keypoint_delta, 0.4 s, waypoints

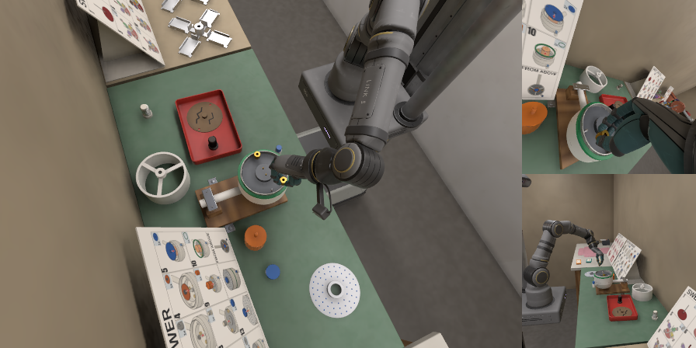R 83 619 240, 1 100 0, -85 1 53, 6, tips 13 29 104, 20 45 105, 5 50 106. Base. Camera 804, 5 92 38, 100 -5 0

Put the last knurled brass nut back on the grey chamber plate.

R480529499492501501505500499t501515495i498494498m500490495 B500500500
